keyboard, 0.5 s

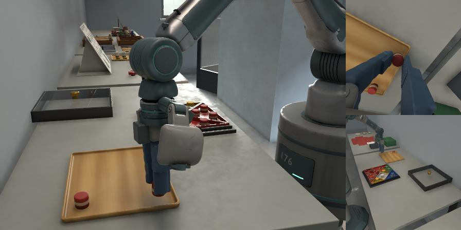R -23 343 553, 3 100 -8, 41 -9 -91, 26. Base. Camera 394, 0 33 94, 100 0 0

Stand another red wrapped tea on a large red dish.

> d12 r31 w97 x6
